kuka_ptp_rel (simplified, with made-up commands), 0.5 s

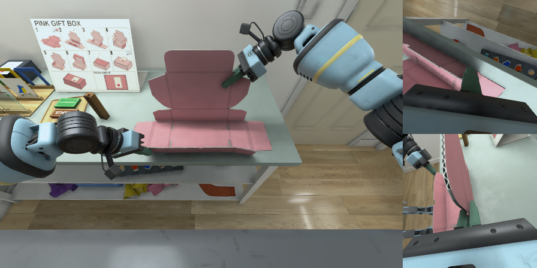R joints 110 27 -72 63 116 -76 -57, 634 -81 982, -4 71 -71, 100 1 -5, 2. L joints 90 61 -76 127 68 -60 70, 451 179 844, 28 -41 -87, -1 91 -42, 0. Torso joints 390. Base. Head 0 53. Camera 193 0 1285, 60 0 -80, 0 -100 0

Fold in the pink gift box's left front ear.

R: PTP_REL {A1 0.00, A2 0.06, A3 0.00, A4 0.11, A5 0.00, A6 0.03, A7 0.05}
R: GRIP(0.0)
L: PTP_REL {A1 6.40, A2 -12.71, A3 1.12, A4 -18.66, A5 16.35, A6 -8.79, A7 -11.88}
L: GRIP(0.1)
